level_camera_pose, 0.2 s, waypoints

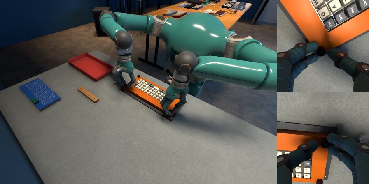R -58 456 534, -1 100 0, -86 -1 50, 15, tips 0 -17 145, 12 15 146, -12 16 146. L 153 456 365, 0 100 0, 96 0 29, 16, tips 0 17 145, 12 -16 147, -12 -16 147. Base. Camera 501, 1 69 72, 100 -1 0
R485614384499600500414499550015t500500500i500500500m500500500 L538614341500600500596500529016t500500500i500500500m500500500 B500500500

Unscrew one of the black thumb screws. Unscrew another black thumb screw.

R485614384500600501432499573015 L538614341500600500600500499016t500499500i500501500m500501500
